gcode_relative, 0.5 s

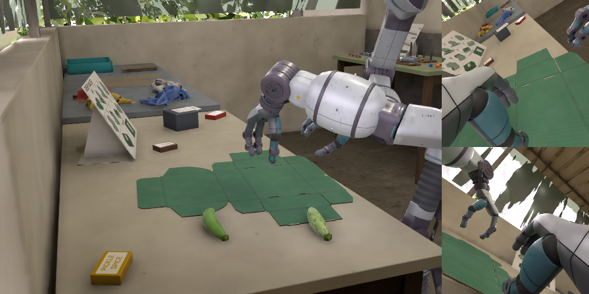R 400 -173 854, 83 -12 -54, 53 -9 84, 62, tips 22 17 153, 30 99 155, 6 100 154. L 622 -65 877, -1 -1 -100, -15 99 -1, 62, tips 22 -17 153, 30 -99 155, 6 -100 154. Base. Camera 1155 1159 1285, -30 -91 -28, -95 32 -3

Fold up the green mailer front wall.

T1 G91 G1 X-0.2 Y1.3 Z-4.6 A0.0 B0.0 C0.0 S62.4
T2 G91 G1 X-1.0 Y-18.7 Z-55.2 A0.1 B-0.2 C-1.9 S62.4
